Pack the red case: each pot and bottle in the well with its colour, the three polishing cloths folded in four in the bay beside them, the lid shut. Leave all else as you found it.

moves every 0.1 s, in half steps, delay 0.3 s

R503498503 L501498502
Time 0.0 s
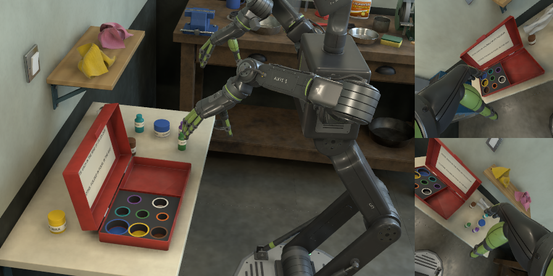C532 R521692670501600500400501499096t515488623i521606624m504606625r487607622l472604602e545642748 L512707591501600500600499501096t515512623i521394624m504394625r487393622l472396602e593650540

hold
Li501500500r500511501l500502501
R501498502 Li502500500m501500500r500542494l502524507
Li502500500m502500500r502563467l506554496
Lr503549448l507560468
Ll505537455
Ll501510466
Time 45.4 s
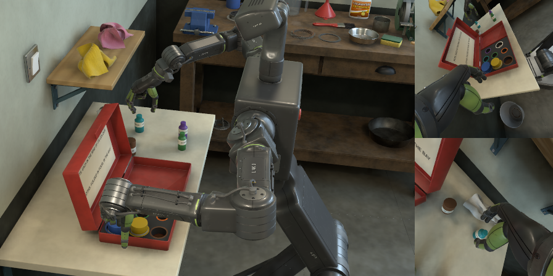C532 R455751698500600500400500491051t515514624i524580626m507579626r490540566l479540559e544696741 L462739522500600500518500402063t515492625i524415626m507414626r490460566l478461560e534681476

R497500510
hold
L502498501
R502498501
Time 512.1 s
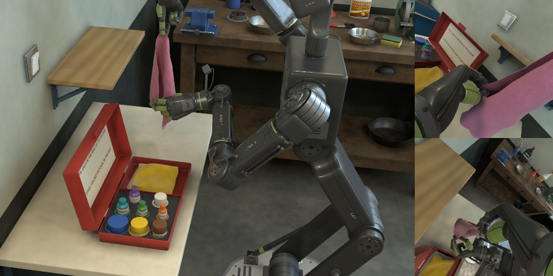C532 R474676692497597474513526596000t517542623i525553625m507552624r490543556l478542551e537632718 L470732679422531554558503581000t516456622i524445625m506446624r490459557l479459552e528750605

Lr500498499e458458487
R502498499500498500500 L502496501e461456490
R506498502 L504496499499502498500e469464492
R509498506499496502500 L507496498497502497500e479474492
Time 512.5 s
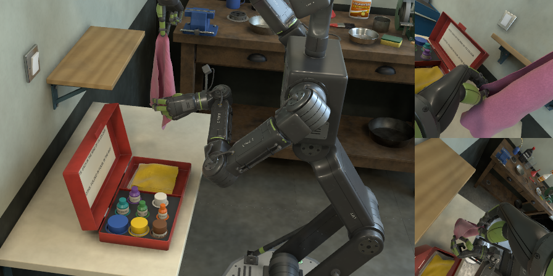C532 R474676692497597474513526596000t517542623i525553625m507552624r490543556l478542551e537632718 L470732679422531554558504581000t516456622i524445625m506446624r490458556l478458551e523746603

R511500511501492504500 L509494498493504496500
R514500516500488506500 L511490497488508497500
R519502522500484508500 L514490495485510496500
R520504526497480510500 L516490496483510493500
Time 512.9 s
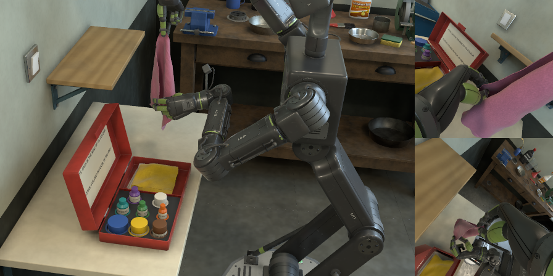C532 R474677693497597474512526596000t517542623i525553625m507552624r490543556l478542551e538632720 L470733678423533555559504581000t516456622i524445625m506446624r490457556l478458551e517738601

R521504529497480510500 L516488496483510493500
R521504529500480508500 L516488496481512493500
R522504527500480508500 L516488494481512493500
R522504527500480508500 L514488493481510493500e486478492
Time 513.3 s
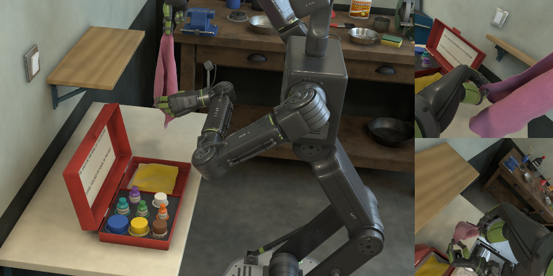C532 R478678698494596473497527596000t517542623i525553625m507552624r490543556l478542551e544630729 L473731678429543556565510575000t516456622i524445625m506446624r490457556l478458551e515736599

R522504527499482510500 L516488496481510493500
R522506527499482510500 L518486496481512493500
R520508524500480508500e523522554 L518486496483512493500
R520508524500480508500e521528553 L515486498483510493500
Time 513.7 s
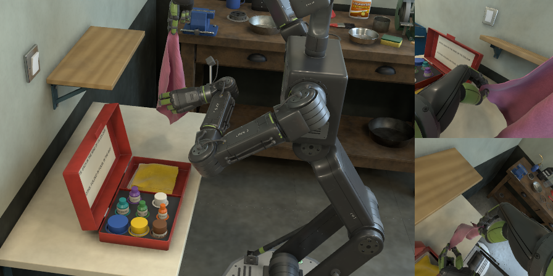C532 R482679705492595471481527594000t517542623i525553625m507552624r490543556l478542551e550630740 L476729677436554554572517568000t516456622i524445625m506446624r490457556l478458551e513732597

R520510526500482508500 L515486498481510493500
R520508524500480508500 L517484498481512493500
R520508524500480508500e526530550 L517482498481512493500
R521508522499480510500e521540553 L517484498481512493500e487470503
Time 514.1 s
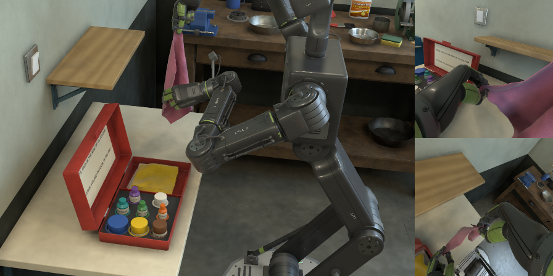C532 R486681710490595469466526590000t516542623i525553625m507552624r490543556l478542551e556633751 L480727676443564551578522559000t516456622i524445625m506446624r490457556l478458551e511729597

R520510524499482510500e523542552 L516484500483512493500e468420496
R520510524500482508500 L517484498483510493500e465404493
R521512522500480508500 L515482498481510493500e475420500
R520512520501480511500 L517482498481510493500e484440504
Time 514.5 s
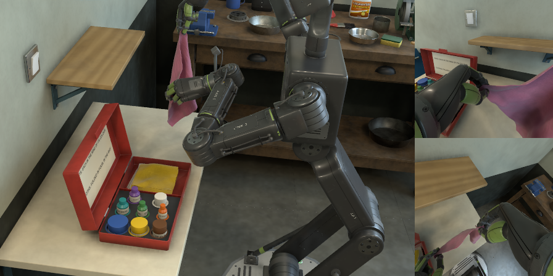C532 R490684716488594467451523584000t516542623i525553625m507552624r490543556l478542551e562640762 L484725676451574546584525548000t516456622i524445625m506446624r490457556l478458551e508724598

R521512520499480510500 L516482500481512493500e489448503
R521510520500480508500 L518482501481512493500e491446504
R520510520500482508500 L518482503481512493500e494446509
R520512520500482508500 L518482503481512493500e495442509
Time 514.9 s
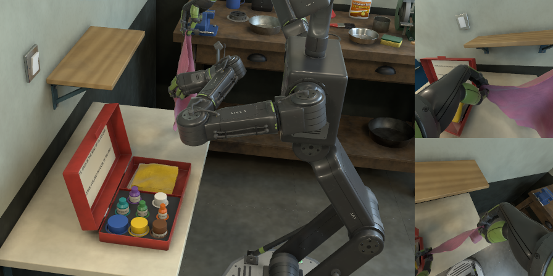C532 R493686721486593465440520577000t516542623i525553625m507552624r490543556l478542551e569648771 L486722676457581540588527540000t516456622i524445625m506446624r490457556l478458551e502706598

R520514520499480510500 L518480503481510493500e495440509
R520514518499480510500 L518480503483510493500e501438513
R520514518500480508500m498492496e528564526 L517480505483512493500e502440509
R518512517500480508500e527564522 L517480505481512493500e504438509
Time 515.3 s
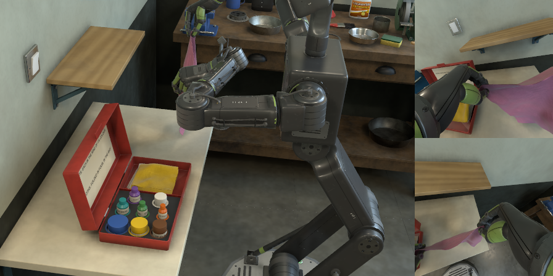C532 R497690726485591462427516566000t516542623i525553625m507552624r490543556l478542551e576657779 L491719677466589530593527526000t516456622i524445625m506446624r490457556l478458551e501695599

R518516517500480508500 L517480505481512493500e508438510
R520512518499482510500 L517478507481512493500e510442515
R520514518499482510500 L517480507483510493500e512444516
R519514515500480508500 L519482505483510493500e515442514
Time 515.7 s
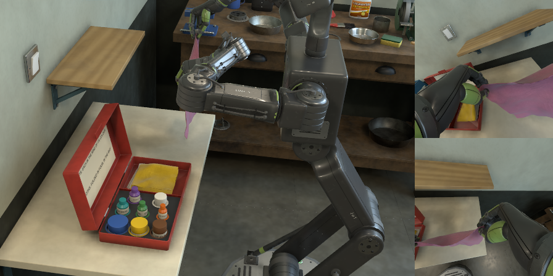C532 R501693730485590459417510554000t516542623i525552625m505552624r490543556l478542551e583670784 L494715678473594520596525515000t516455622i524445625m506446624r490457556l478458551e501681601

R519516515500480508500 L519480507481512493500e518442517
R519516513500480508500 L518480509481512493500e520446518
R519516513500480508500 L518480509481512493500e522446518
R519514513499480510500 L518478509483512493500e524448519
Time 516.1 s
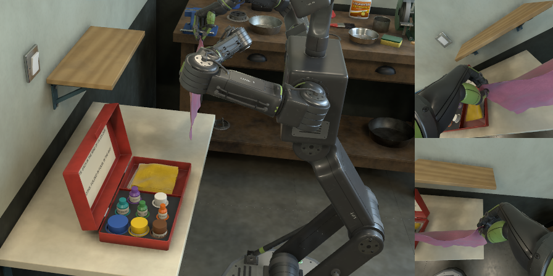C532 R504696734485589457410505543000t515542623i525552625m505552624r490543556l478542551e590681787 L497712679478597511597522506000t516455622i524445625m506446624r490457556l478458551e504669604

R519514513499482510500 L518478509483510493500e525450521
R518516511500482508500 L518482509481510493500e527454522
R516514510500482508500 L518482509483510493500e523466523
R514512510500484508500 L516484509487510494500e514482518
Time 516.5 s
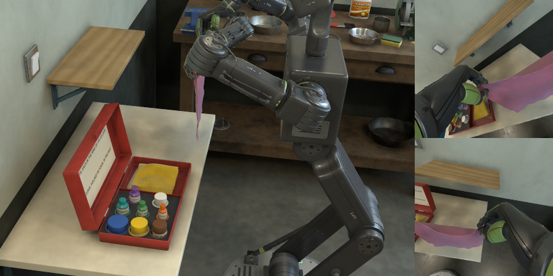C532 R508700738485587454404498528000t515542623i525552625m505552624r490543556l478542551e598692787 L501708681484599497599516493000t516455622i524445625m506446624r490457556l478458551e508657608

R511508505500488506500 L511488505491508495500
R508506502499492502500 L506490502492504498500
R504502499500496500500 L504494499
hold
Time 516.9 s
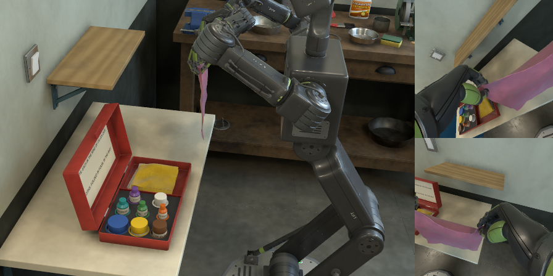C532 R511703740485586452402492516000t515542623i525552625m505552624r490543556l478542551e603701786 L505705683488598487598510485000t516455622i524445625m506446624r490457556l478458551e513650612

L503498497
hold
hold
hold
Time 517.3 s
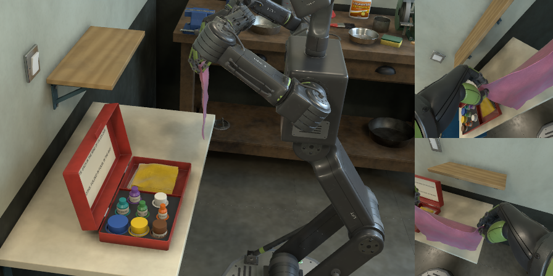C532 R512704741486586451401492513000t515542623i525552625m505552624r490543556l478542551e604702785 L505704684489598484598509483000t516455622i524445625m506446624r490457556l478458551e514649613

R503496497
R502496494 L501500496
hold
hold
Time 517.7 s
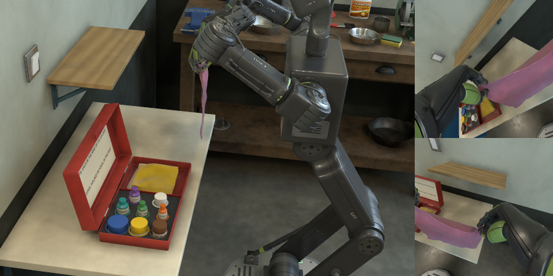C532 R512704741486586451401492513000t515542623i525552625m505552624r490543556l478542551e604702785 L505704684489598484598509483000t516455622i524445625m506446624r490457556l478458551e514649613

R501496496
hold
hold
hold
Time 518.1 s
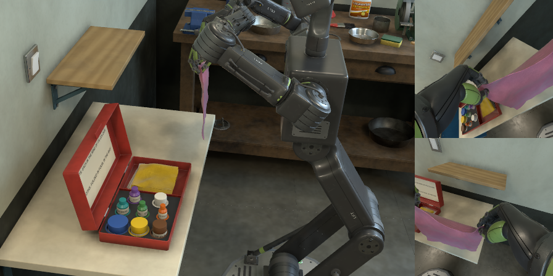C532 R512704740486586451401492513000t515542623i525552625m505552624r490543556l478542551e604702785 L505704683489598484598509483000t516455622i524445625m506446624r490457556l478458551e513649613

hold
hold
hold
hold
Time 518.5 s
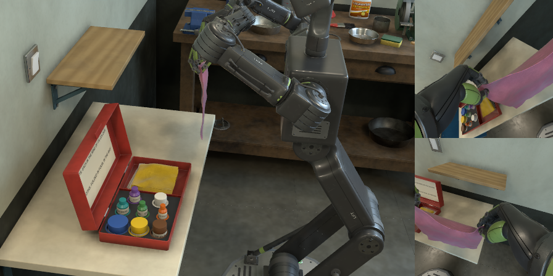C532 R511704740486586451401492513000t515542623i525552625m505552624r490543556l478542551e604702785 L505704683489598484598509483000t516455622i524445625m506446624r490457556l478458551e513649613

hold
hold
hold
hold
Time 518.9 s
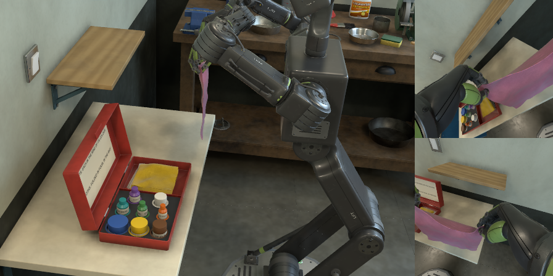C532 R511704740486586451401492513000t515542623i525552625m505552624r490543556l478542551e604702785 L505704683489598484598509483000t516455622i524445625m506446624r490457556l478458551e513649613

hold
hold
hold
R505500497 L505500497501500498500e504494501
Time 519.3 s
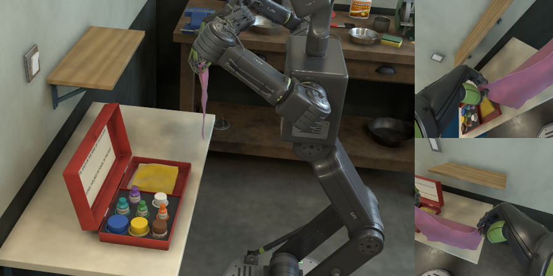C532 R511704740486586451401492513000t515542623i525552625m505552624r490543556l478542551e604702785 L505704683489598484598509483000t516455622i524445625m506446624r490457556l478458551e513649613

R511502497499500496500 L510502494499500496500e508488502
R518504495500500494500 L519506493498500493500e508488502
R522506494498500491500 L525508492498500491500e508490502
R528510495499500487500 L529514491499500487500e501498502
R532512496498500485500 L531516492498500485500
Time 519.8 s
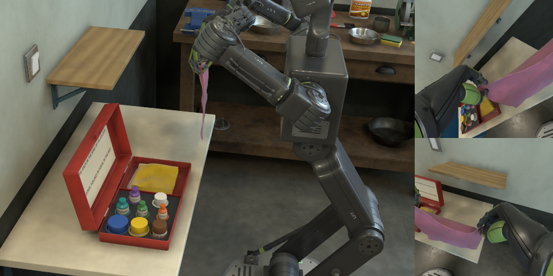C532 R512704740487586451401493513000t515542623i525552625m505552624r490543556l478542551e604702785 L506705683490598484598507483000t516455622i524445625m506446624r490457556l478458551e514648613

R533512494498500485500 L532516490498500485500
R533512494498500485500 L532518490498500485500
R529516493500500485500 L529520491497500487500
R524520494499500487500 L527524493497500489500
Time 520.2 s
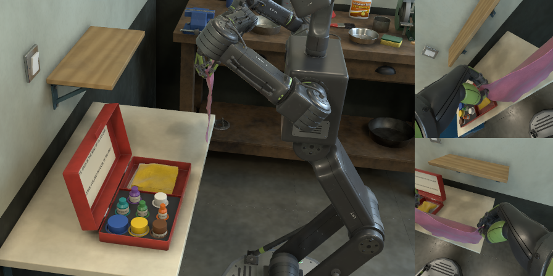C532 R517706740493587451401500513000t515542623i525552625m505552624r490543556l478542551e606704785 L511707682497599483599500483000t516455622i524445625m506446624r490457556l478458551e514647613

R520526495498498491500 L521530493498500491500
R513534497 L514534495500500494500
R507540498501500498500e517526490 L507540498
R503542497e515524490 L503542497e487530511
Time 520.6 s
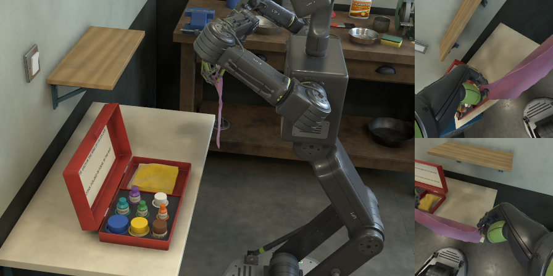C532 R524711739503586449402512513000t515543623i525552625m505553624r490543556l478542551e608706784 L518712681508598481598488484000t516455622i524445625m506446624r490457556l478458551e513650613

R496538499e513518491 L497538497e489530509
R492532500501500502500 L490532497501500502500e492522506
R484520500501500504500 L484524500501500504500
R477510500500500506500 L477512500502500507500
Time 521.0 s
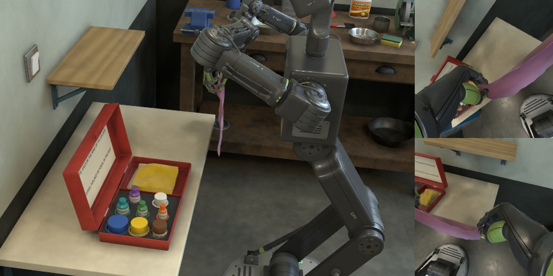C532 R526719739506586449402514513000t515543623i525552625m505553624r490543556l478542551e611710782 L520721680511597480598485484000t516455622i524445625m506446624r490457556l478458551e510656615

R471504500502500507500 L471502500502500509500e492514498
R466498501502500507500 L466498501502500509500e491516495
R465494501502500509500 L463496500502500509500e491522495
R464494503502500509500 L463496500502500509500e489526495
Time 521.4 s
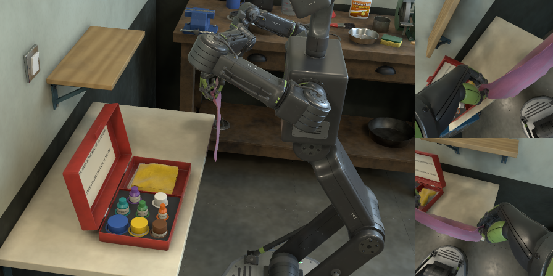C532 R522724739503586449401511513000t515543623i525552625m505553624r490543556l478542551e612710782 L516727681508598481598488483000t516455622i524445625m506446624r490457556l478458551e509659615

R464496503502500509500e487470509 L465494501502500509500e493520496
R464496503502502509500 L465494501502500509500
R465498501502502509500 L465498501502500509500
R463498500501500511500e486474507 L464500503502500509500
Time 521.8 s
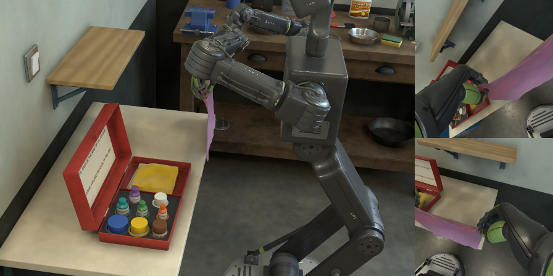C532 R514724740499587450401506513000t515542623i525552625m505553624r490543556l478542551e608706784 L508726681502598482598494483000t516455622i524445625m506446624r490457556l478458551e507664613

R463504500502500509500e481470507 L462504502502500509500
R462506502502502509500e480474505 L460506502502500509500
R462508502502502509500e478478506 L461508500502500509500
R460504504502500509500 L460506502502500509500
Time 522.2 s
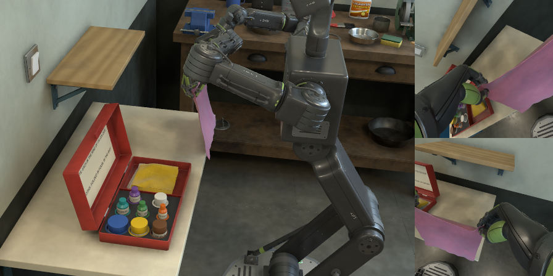C532 R506724741493587451401499513000t515542623i525552625m505553624r490543556l478542551e604699786 L500726682497598483599501483000t516455622i524445625m506446624r490457556l478458551e506665612

R463512500500500506500 L463512500502500507500
R462510502500502508500 L463512500502500507500
R464518503502502509500 L465518501502500507500
R466522501502502507500 L466522503500500506500
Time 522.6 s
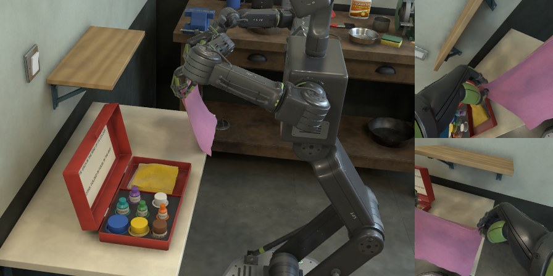C532 R497727742488587452401494513000t515542623i525552625m505552624r490543556l478542551e599693787 L491728683491598484598507483000t516455622i524445625m506446624r490457556l478458551e505666612

R467524499500502506500 L466526501500500506500
R468528502501502504500 L468528502500500506500
R468530502501502504500 L469530500502500507500e497516510
R469528500502502507500e466496501 L469530500
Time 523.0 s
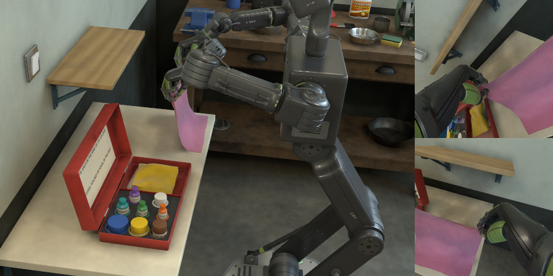C532 R488731742483586452402489514000t515542623i525552625m505552624r490543556l478542551e592690787 L482732684486598485598511483000t516455622i524445625m506446624r490457556l478458551e504670612

R471528500 L469528500501500504500
R473526501501502504500 L473526501501500504500e495534505
R475522501 L475522501e493542502
R479522501 L478522498e494536498
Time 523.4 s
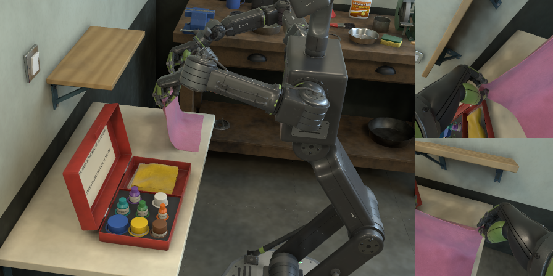C532 R481736743480586452402486515000t515542623i525552625m505552624r490543556l478542551e585687787 L476738685483597485598515484000t516455622i524445625m506446624r490457556l478458551e504673613

R482518499 L480520499
R484516498500502500500 L484518500
R486514498 L485514500
R488512499501502502500 L488510499e499520504
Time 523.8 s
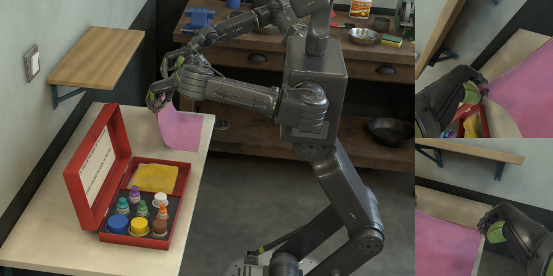C532 R475743744478585453403483516000t515542623i525552625m505552624r490543556l478542551e579687786 L469744685481597485597517484000t516455622i524445625m506446624r490457556l478458551e502681613

R492508500e488510499 L492508498e498528499
R496502499e494512498 L497504497e498526501
R501500498 L499500498
R501498496
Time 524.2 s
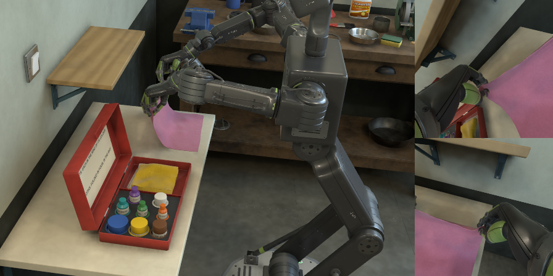C532 R471747744476585453403483517000t515542623i525552625m505552624r490543556l478542551e574686785 L465749686481597486597517484000t516455622i524445625m506446624r490457556l478458551e502684613

hold
hold
hold
hold
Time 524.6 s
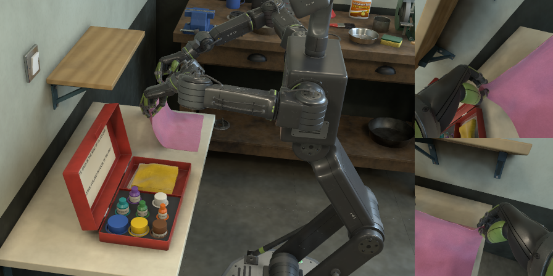C532 R470748744476585454403482518000t515542623i525552625m505552624r490543556l478542551e574688785 L464750686481597486597517484000t516455622i524445625m506446624r490457556l478458551e502687613

hold
Re499510502
Re504520501 Le499502502
Re506524502 Le499502502
Re504522499
Re504522501 Le499502502
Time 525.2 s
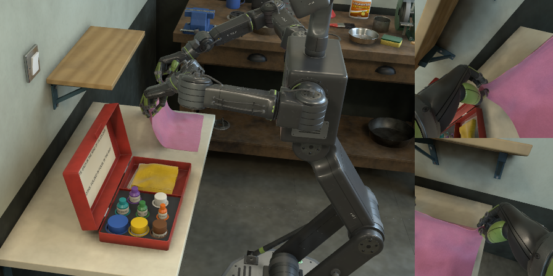C532 R470748744476585454403482517000t515542623i525552625m505552624r490543556l478542551e574689785 L464749686481597486597517484000t516455622i524445625m506446624r490457556l478458551e502687613

Re504522499
Re504524499 Le499500504
Re502522499
Re502520499
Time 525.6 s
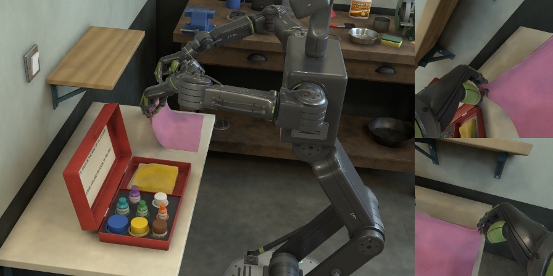C532 R470748744476585454403482517000t515542623i525552625m505552624r490543556l478542551e575693786 L464749686481597486597517484000t516455622i524445625m506446624r490457556l478458551e502688613

R501498498500500500500e502522499
R503496497e503526497
Re503526497
Re503524497
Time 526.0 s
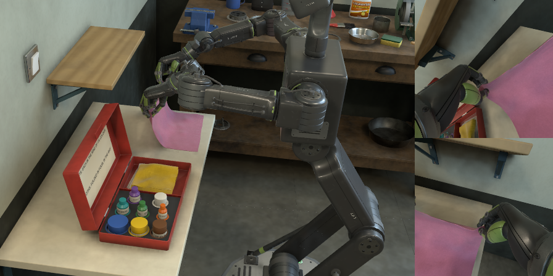C532 R470748744476585454403482517000t515542623i525552625m505552624r490543556l478542551e577698786 L464750686481597486597517484000t516455622i524445625m506446624r490457556l478458551e502688613

Re501526496
Re502530494
Re502536492
Re502536492
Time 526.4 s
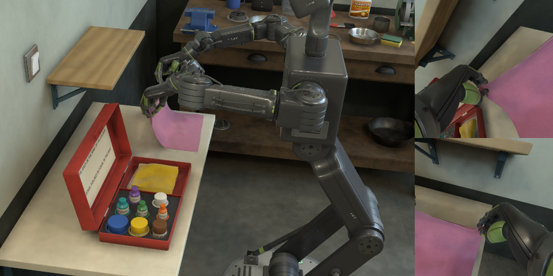C532 R470748744476585454403483517000t515542623i525552625m505552624r490543556l478542551e578703785 L464750686481597486597517484000t516455622i524445625m506446624r490457556l478458551e502688613

Re501538490
Re499542487
Re500546485
Re497552481
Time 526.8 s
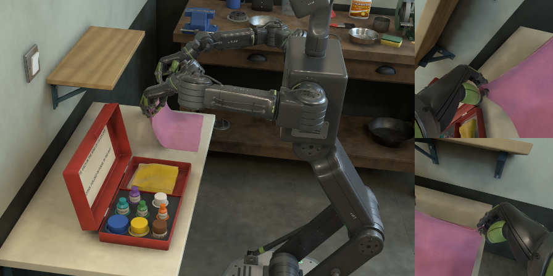C532 R470748744476585454403483517000t515542623i525552625m505552624r490543556l478542551e579710784 L464750686481597486597517484000t516455622i524445625m506446624r490457556l478458551e502687613

Re498550479
R505498497500502500500 L505498497
R509500496 L507500496
R514500495 L514502495
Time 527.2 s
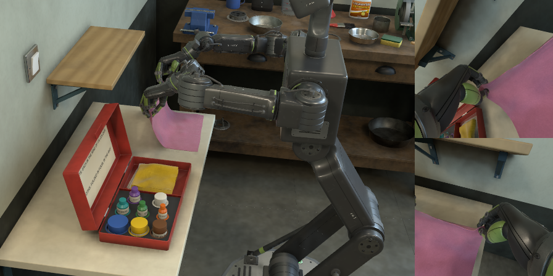C532 R470748744476585454403482517000t515542623i525552625m505552624r490543556l478542551e579719781 L464749686481597486597517484000t516455622i524445625m506446624r490457556l478458551e502688613

R520502495 L518504495
R525504492 L522504494
R529506491500502500500 L525504492
R531508492e528494505 L529506491
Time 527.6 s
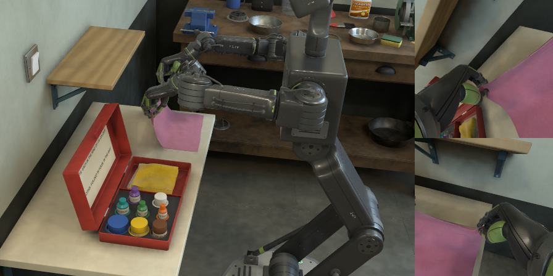C532 R472748744476585454403483518000t515542623i525552625m505552624r490543556l478542551e580722780 L466750686481597486597517484000t516455622i524445625m506446624r490457556l478458551e502688613

R533508492e528492505 L531508492
R535506493e528478510 L533510492
R535506493 L533510492
R536510491 L536510491
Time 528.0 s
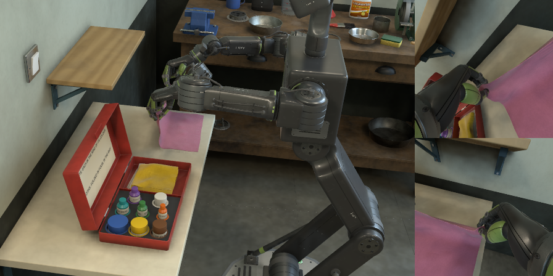C532 R478750743476585454403483519000t515542623i525552625m505552624r490543556l478542551e586720781 L471752684481597486597517484000t516455622i524445625m506446624r490457556l478458551e502688612

R536512491 L536512491
R536514491 L536514491e500504506
R534518490e527492501 L535518493
R534522490 L533520492
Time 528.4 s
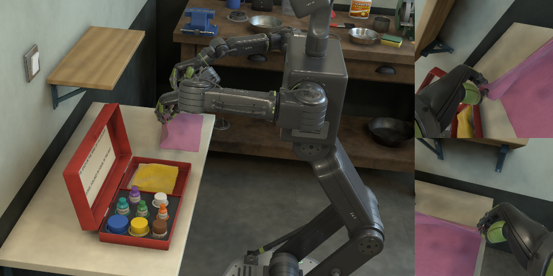C532 R484752742476585454403483519000t515542623i525552625m505552624r490543556l478542551e592714784 L477754683481597486597517484000t516455622i524445625m506446624r490457556l478458551e502690611

R534524490 L533524492
R531522494 L529524491
R527522493 L527524493e503530505
R522520494 L522522496e503536503
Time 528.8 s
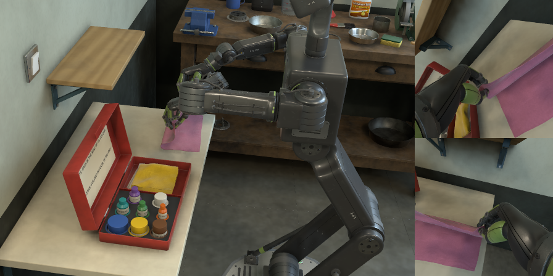C532 R491757740476585454403483519000t515542623i525552625m505552624r490543556l478542551e598711784 L484758682480597486597517484000t516455622i524445625m506446624r490457556l478458551e502692612

R520520495 L520520495e504536501
R518520496 L518518496e503526503
R516518496 L516518496
R514516495 L513518497
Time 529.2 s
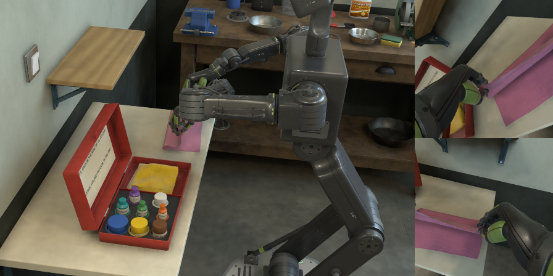C532 R497762739476585454403483519000t515542623i525552625m505552624r490543556l478542551e602712783 L490764681481597486597517484000t516455622i524445625m506446624r490457556l478458551e502698613

R511514497 L511514497e504522501
R509508496 L507508496e504526499
R507504498 L505504497e503520497
Le502514499
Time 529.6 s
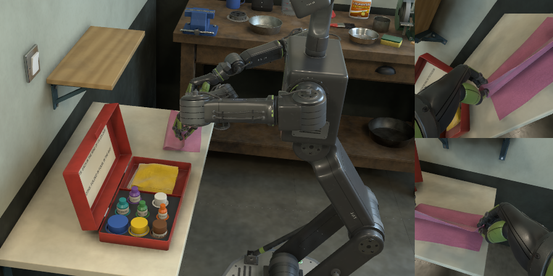C532 R500767739476585454403483519000t515542623i525552625m505552624r490543556l478542551e605714782 L493768681481597486597517483000t516455622i524445625m506446624r490457556l478458551e503702613

L503500497
hold
hold
R503498497
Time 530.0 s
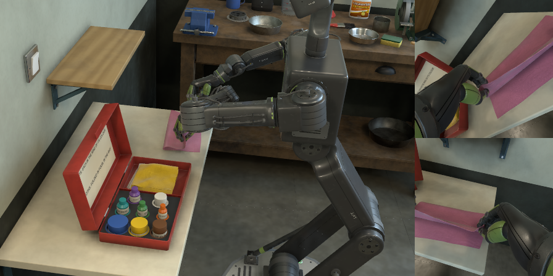C532 R501768739476585454403483519000t515542623i525552625m505552624r490543556l478542551e606715782 L494769681481597486597517483000t516455622i524445625m506446624r490457556l478458551e503706612

R503500497 L505498497
R505502497 L507502498500498500500
R505504497 L509504496500496500500
R507506498500498500500 L511506497500494500500
R507508496500496500500 L514506495500494500500e507522506
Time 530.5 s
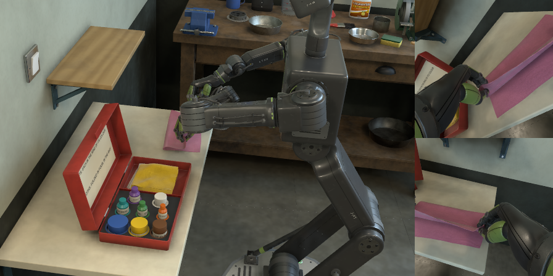C532 R501768739476585454403483519000t515542623i525552625m505552624r490543556l478542551e606715782 L495770680481597486597517484000t516455622i524445625m506446624r490457556l478458551e504707612

R509510496 L514506495499494502500e507526504
R509508496500498500500 L514506495e508528502
R507506498 L514506495500496500500e508526502
R507506498 L512506495e508524500
